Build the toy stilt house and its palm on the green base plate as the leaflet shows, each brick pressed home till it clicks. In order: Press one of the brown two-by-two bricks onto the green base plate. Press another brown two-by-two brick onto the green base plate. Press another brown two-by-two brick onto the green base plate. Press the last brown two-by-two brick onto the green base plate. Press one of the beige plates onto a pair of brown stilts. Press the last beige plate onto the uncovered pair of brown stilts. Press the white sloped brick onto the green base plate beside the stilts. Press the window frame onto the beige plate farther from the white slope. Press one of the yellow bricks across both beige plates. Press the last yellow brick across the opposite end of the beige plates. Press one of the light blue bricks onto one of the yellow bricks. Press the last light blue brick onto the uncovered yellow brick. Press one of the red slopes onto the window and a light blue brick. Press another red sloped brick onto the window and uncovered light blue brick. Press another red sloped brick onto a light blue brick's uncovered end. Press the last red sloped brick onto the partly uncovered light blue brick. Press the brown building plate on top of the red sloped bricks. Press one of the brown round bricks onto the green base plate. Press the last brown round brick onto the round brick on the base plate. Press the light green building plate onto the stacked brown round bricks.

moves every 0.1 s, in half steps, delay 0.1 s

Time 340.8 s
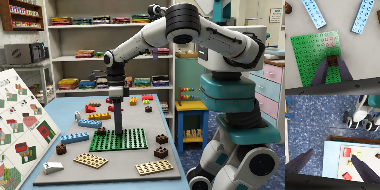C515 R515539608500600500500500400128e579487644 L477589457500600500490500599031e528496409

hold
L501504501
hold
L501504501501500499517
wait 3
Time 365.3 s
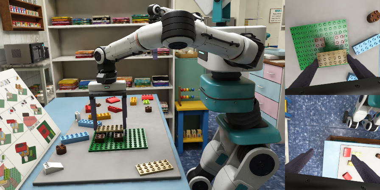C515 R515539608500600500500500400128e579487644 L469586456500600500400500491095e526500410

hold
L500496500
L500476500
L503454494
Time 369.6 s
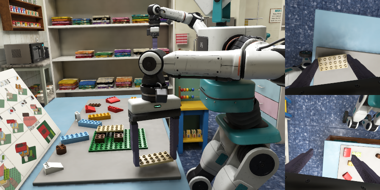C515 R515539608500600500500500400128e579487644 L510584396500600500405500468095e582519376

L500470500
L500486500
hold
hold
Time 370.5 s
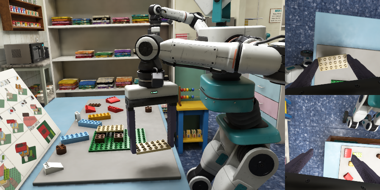C515 R517539610500600500497500400128e583487644 L507577398500600500405500470095e578518376

B500500446
R501500501 B500500438
R501500501 L499500501500502500500 B500500431
R501500501 B500500427
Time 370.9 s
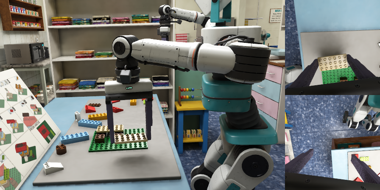C515 R534539621500600500482500402128e603487645 L490577414500600500401500485095e557518381

B500500425
B500500426
B500500428
B500500433
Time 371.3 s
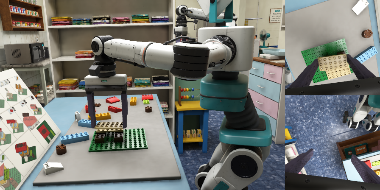C515 R560539634500600500460500408128e633487641 L470577442500600500400500509095e528518395

B500500440
B500500450
L501500499 B500500461
R499500499 B500500473
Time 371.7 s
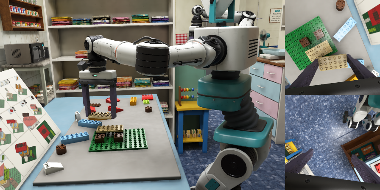C515 R583539639500600500444500417128e656487633 L459577467500600500404500527095e507518410

L500500497 B500500485
R497500500 L500500497501498501500
hold
hold
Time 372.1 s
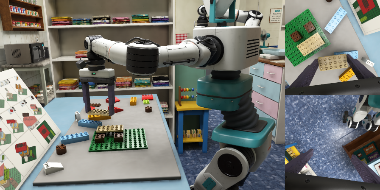C515 R589539640500600500440500420128e662487630 L457577474500600500405500531095e502518415

hold
hold
L507498482500494500500
L516496462500486500500
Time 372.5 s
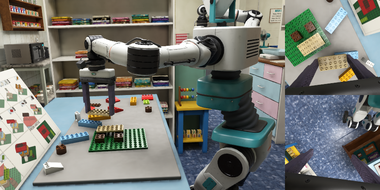C515 R589539640500600500440500420128e662487630 L457577473499600500405499531095e503519414

L526492441500480500500
L531492427499476499500
L534496418499472499500
L534500415499472499500
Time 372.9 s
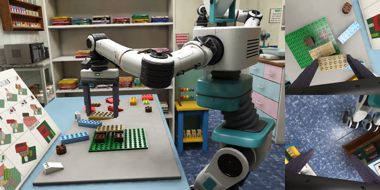C515 R589539640500600500440500420128e662487630 L462576462499600501402499517095e512526408

L534508418500472497500e567518470
L531516424499474499500e569498470
L524524445499480499500e552486479
L513528467499488499500e533488487
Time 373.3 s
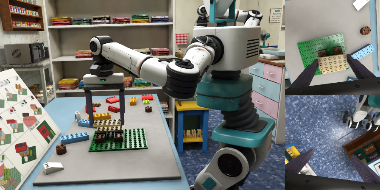C515 R589539640500600500440500420128e662487630 L470578443500600501400500495095e527531401

L504520487e514492494
L501506496
hold
L500500500
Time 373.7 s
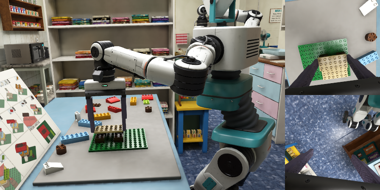C515 R589539640500600500440500420128e662487630 L471582440500600500400500491095e532529399

hold
L500508500500498500500
L501514499
L503518500
L503518503
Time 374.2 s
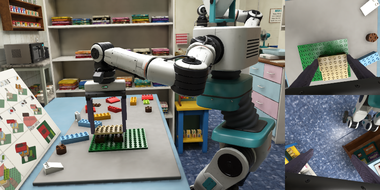C515 R589539640500600500440500420128e662487630 L471583440500600500400500490095e532529399

L499512504
L496504504
L493504501
L494504500
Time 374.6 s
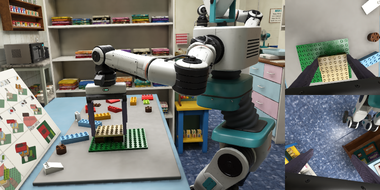C515 R589539640500600500440500420128e662487630 L471585440500600500400500490095e532529399

L499504499
L500510500
L501522501
L501534501
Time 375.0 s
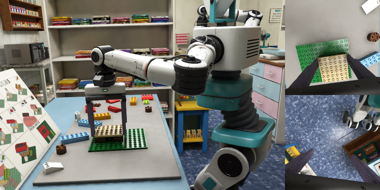C515 R589539640500600500440500420128e662487630 L471585440500600500400500490095e532529399

L501534499
L501526499
L501514499
L501498499500500500500
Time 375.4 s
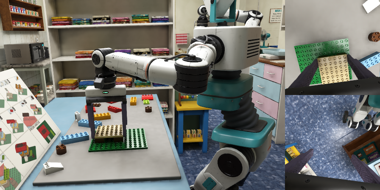C515 R589539640500600500440500420128e662487630 L471587440500600500400500490095e533529399

L501494499
hold
hold
hold
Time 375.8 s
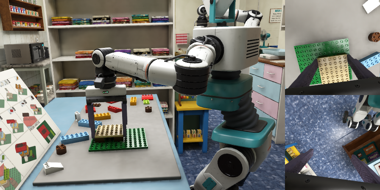C515 R589539640500600500440500420128e662487630 L471587440500600500400500490095e533529399

L500500500500500500513
hold
hold
hold
L500496500
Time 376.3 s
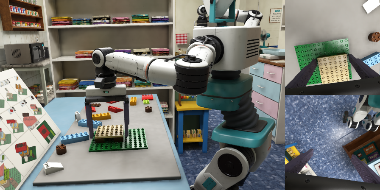C515 R589539640500600500440500420128e662487630 L471587440500600500400500490108e533529398

L499478499
L496458496500502500500
L482448479500512500500e486482503
L465450456500526500500e483470503
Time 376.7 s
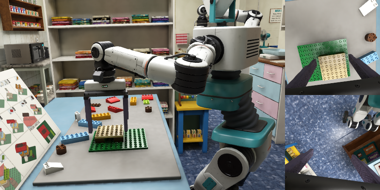C515 R589539640500600500440500420128e662487630 L471582440500600500400500491108e532528399

L449468438500542500500
L441488426500552500500
L438502424500558500500
L439510422499558501500
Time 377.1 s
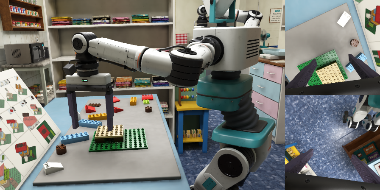C515 R589539640500600500440500420128e662487630 L459575425500600501403500525108e529523399

L438512421497558503500
L436516422497558503500
L438520424499558501500
L442524428499554501500
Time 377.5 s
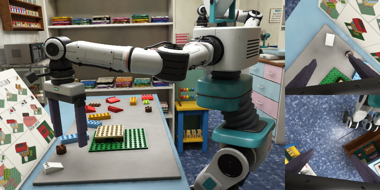C515 R589539640500600500440500420128e662487630 L446577409501600501423500564108e521521402

L453526442497542503500
L469526460497530503500
L484518479497516503500
L494508492
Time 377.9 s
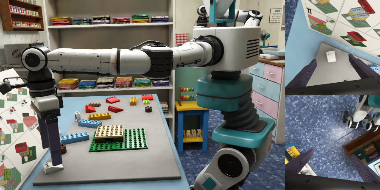C515 R589539640500600500440500420128e662487630 L437583398501600501444499583108e511520408

hold
hold
L501520499499498501460
L503538497500496500460
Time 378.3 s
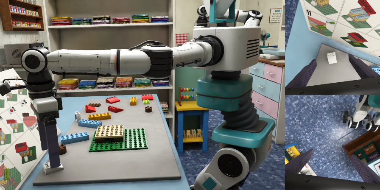C515 R589539640500600500440500420128e662487630 L437583398500600500445500583108e511520408

L503538497500496500460
L501528499
L500514500500500500460
L500504500500500500472
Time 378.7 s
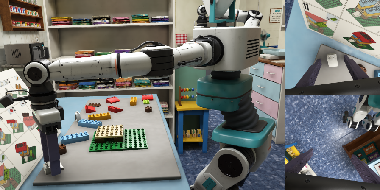C515 R589539640500600500440500420128e662487630 L438591397500600500443500582068e512520407

hold
hold
hold
hold
L500500500500500500460
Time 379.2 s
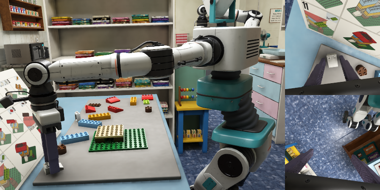C515 R589539640500600500440500420128e662487630 L437591397500600500443500582049e512520407

L501500499500500500460
L500500500500500500469
hold
L501488501
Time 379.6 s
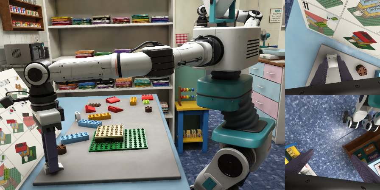C515 R589539640500600500440500420128e662487630 L437591397500600500443500582031e512520407

L503464503
Re500498500 L510452510500512500500e510506493
L523458523500534500500
L532470530500552500500
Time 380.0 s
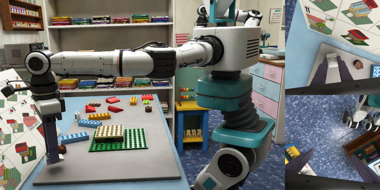C515 R589539640500600500440500420128e662487630 L439583399499600500449500586031e513520406

L537478531500560497500
L535484533500564497500
L534490534501564499500e525508489
L535492535501562499500
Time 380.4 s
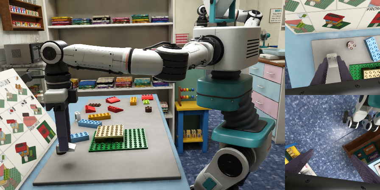C515 R589539640500600500440500420128e662487630 L447579406499600499493501600031e521521403

L537494534501562499500
L538496535501564499500
L538496535501564499500
L535494535501562499500e521506493
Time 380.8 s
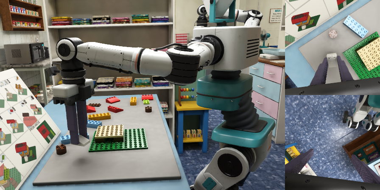C515 R589539640500600500440500420128e662487630 L455578414499600499540501592031e527522400

L537496534501562499500e521506493
L537498534501564499500e520504494
L537498534501564499500e520504494
L535500535501562499500e518506496
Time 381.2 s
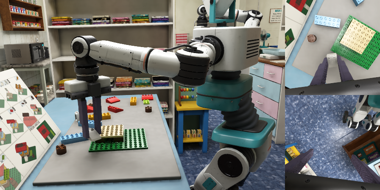C515 R589539640500600500440500420128e662487630 L463577421499600500578501562031e532523398

L537504534500562500500e518504496
L535508533500560500500e517504497
L532514530501554499500
L521514521501536499500
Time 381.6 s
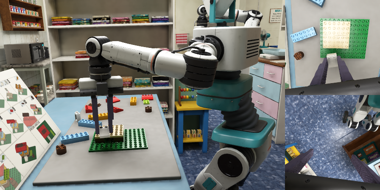C515 R589539640500600500440500420128e662487630 L470578428499600500598501521031e537524397

L510508510501516499500
hold
L499500499
hold
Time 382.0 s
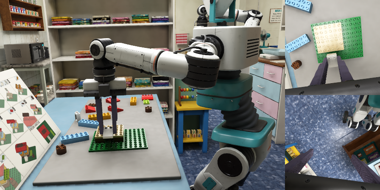C515 R589539640500600500440500420128e662487630 L472579430500600500600500509031e539524397

L499514501
L499540501
L500550503
L503536503
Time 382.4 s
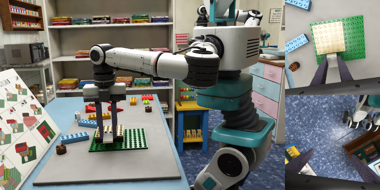C515 R589539640500600500440500420128e662487630 L472585430500600500600500510031e539524397

L501518504
L496508504
L494504503
L494502500
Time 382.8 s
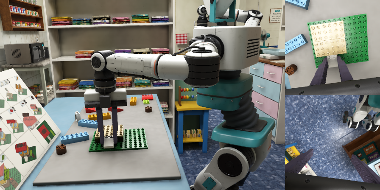C515 R589539640500600500440500420128e662486630 L472588431500600500600500510031e539523397

L496502499500500500500
L499506499
L500514500e504506499
L501526499e503508500
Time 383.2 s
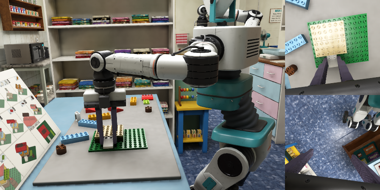C515 R589539640500600500440500420128e662487630 L472589431500600500600500510031e538523397

L501530499
hold
L501518499
L501506499
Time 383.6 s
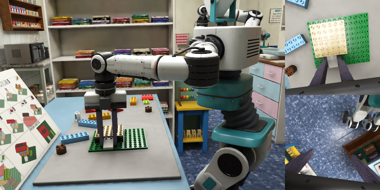C515 R589539640500600500440500420128e662487630 L472590431499600500600501510031e539524397

L501500499
hold
hold
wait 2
L501500501500500500517
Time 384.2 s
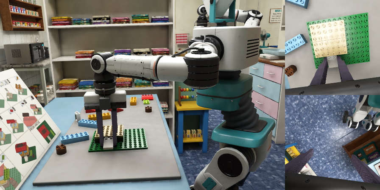C515 R589539640500600500440500420128e662487630 L472590431500600500600500510031e539524397

hold
hold
L500500500
hold
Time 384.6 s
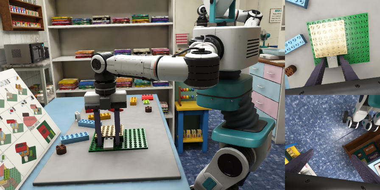C515 R589539640500600500440500420128e662487630 L472590431500600500600501510048e539524397

hold
L500496500
L499474501
L496450507500502500500
L480442528500510500500e463500508
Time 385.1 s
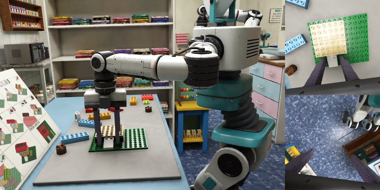C515 R589539640500600500440500420128e662487630 L472588431500600500600500510048e539524397

L463448554499522499500e431498518
L450464569499530499500
L446478576500536500500
L446490579500538500500
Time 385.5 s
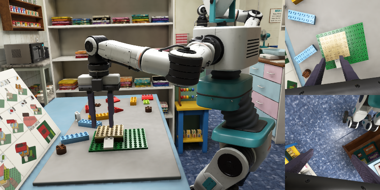C515 R589539640500600500440500420128e662487630 L465577441500600500600500495048e526523400

L445494581500538500500
L443498582500538500500
L443500582501538501500
L445500581501538501500
